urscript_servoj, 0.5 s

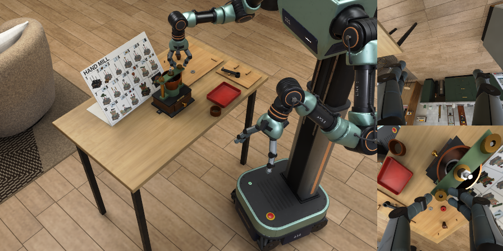R joints 5 36 93 36 -98 22, 439 -434 214, 0 0 -100, 94 -35 0, 30, tips 0 -24 146, 12 23 147, -12 23 147. L joints 7 36 133 31 -108 -58, 470 333 410, 44 8 -89, -18 98 0, 126, tips 0 75 145, 12 -74 147, -12 -74 147. Torso joints 920. Base. Camera 937 993 1382, -24 -64 -73, -93 37 -2
servoj([0.0815, 0.6293, 1.6293, 0.6293, -1.7026, 0.3889]) # right
rq_move(194) # right
set_thumb([0.000, -0.024, 0.146]) # right
set_index([0.012, 0.023, 0.147]) # right
set_middle([-0.012, 0.023, 0.147]) # right
servoj([0.1254, 0.6264, 2.3130, 0.5335, -1.8810, -1.0119]) # left
rq_move(0) # left
set_thumb([0.000, 0.075, 0.145]) # left
set_index([0.012, -0.074, 0.147]) # left
set_middle([-0.012, -0.074, 0.147]) # left
set_torso([0.920])
set_base([0.000, 0.000, 0.0000])

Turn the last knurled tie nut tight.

servoj([0.0747, 0.6407, 1.6303, 0.6442, -1.6929, -0.7615]) # right
set_middle([-0.012, 0.024, 0.147]) # right
set_base([0.000, 0.000, -0.0002])
